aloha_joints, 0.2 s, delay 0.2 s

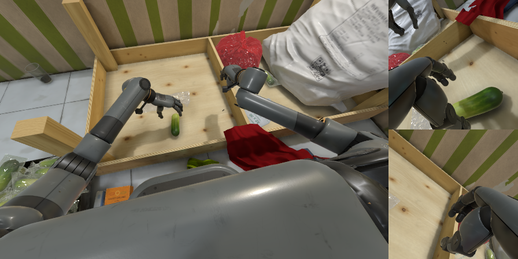R joints 8 58 -33 115 8 -49 60, 583 -274 239, 26 0 -97, 97 -1 26, 40, tips 17 18 123, 26 75 125, 6 75 124, -15 75 121. L joints 34 20 -36 77 72 -72 -58, 542 10 128, -7 -8 -99, 3 100 -8, 79, tips 16 1 123, 28 -94 125, 6 -95 125, -17 -96 121. Torso joints 29. Camera 112 -14 764, 45 -10 -89, -22 -97 0
[0.586, 0.343, -0.630, 1.342, 1.261, -1.255, -1.018, 0.83, 0.016, 0.001, 0.123, 0.028, -0.094, 0.125, 0.006, -0.095, 0.125, -0.017, -0.096, 0.121, 0.136, 1.019, -0.577, 2.003, 0.147, -0.861, 1.044, 0.42, 0.017, 0.018, 0.123, 0.026, 0.075, 0.125, 0.006, 0.075, 0.124, -0.015, 0.075, 0.121, 0.029]

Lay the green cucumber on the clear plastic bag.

[0.630, 0.306, -0.648, 1.239, 1.313, -1.284, -1.155, 0.83, 0.016, 0.002, 0.123, 0.028, -0.095, 0.125, 0.006, -0.095, 0.125, -0.016, -0.095, 0.121, 0.136, 1.019, -0.577, 2.003, 0.147, -0.860, 1.043, 0.42, 0.017, 0.018, 0.123, 0.026, 0.075, 0.125, 0.006, 0.075, 0.124, -0.015, 0.075, 0.121, 0.029]
